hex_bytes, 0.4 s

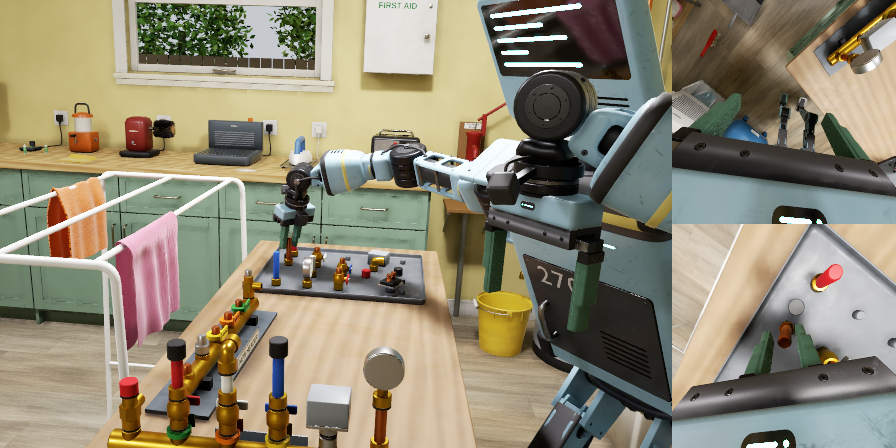R -120 484 1657, -17 97 19, 76 0 65, 30. L 224 233 611, 0 100 0, -50 0 87, 110. Base. Camera 556, 1 25 97, 100 -4 0

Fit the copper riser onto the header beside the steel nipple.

7A6802967800800800B90800800800800800800000800800800
